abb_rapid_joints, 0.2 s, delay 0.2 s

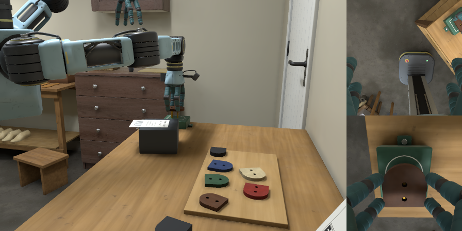R joints 95 13 -95 57 -84 90 2, 585 -83 77, 0 0 -100, -75 -67 0, 50, tips 19 -33 131, 19 34 131, -19 35 131, -19 -35 131. L joints 140 5 -138 36 -30 111 -69, 528 157 385, 0 0 -100, 0 -100 0, 112, tips 19 66 131, 19 -66 131, -19 -66 131, -19 66 131. Torso joints 589. Base. Camera -64 -1004 335, 55 79 -25, 82 -57 0
T_ROB_R: MoveAbsJ [94.9,13.3,-94.6,57.0,-84.3,89.7,1.7], vmax, fine, tool0;
T_ROB_R: g_MoveTo 50.4;
T_ROB_R: Set_thumb [18.6,-32.8,130.8];
T_ROB_R: Set_index [18.6,33.8,131.2];
T_ROB_R: Set_middle [-18.6,34.8,130.8];
T_ROB_R: Set_ring [-18.6,-34.6,131.1];
T_ROB_L: MoveAbsJ [140.4,4.7,-138.3,36.3,-30.4,111.1,-69.5], vmax, fine, tool0;
T_ROB_L: g_MoveTo 111.7;
T_ROB_L: Set_thumb [18.5,66.1,131.1];
T_ROB_L: Set_index [18.6,-66.1,131.0];
T_ROB_L: Set_middle [-18.6,-66.1,131.0];
T_ROB_L: Set_ring [-18.6,66.1,131.0];
Set_torso [589.0];
Set_base [0.0,0.0,0.0];

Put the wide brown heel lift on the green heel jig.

T_ROB_R: MoveAbsJ [92.5,13.4,-95.6,57.3,-85.4,87.1,1.9], vmax, fine, tool0;
T_ROB_R: g_MoveTo 35.4;
T_ROB_R: Set_thumb [18.6,-30.1,130.0];
T_ROB_R: Set_index [18.6,28.8,130.2];
T_ROB_R: Set_middle [-18.6,29.5,130.2];
T_ROB_R: Set_ring [-18.6,-30.1,130.2];
Set_base [-0.2,0.1,0.0];
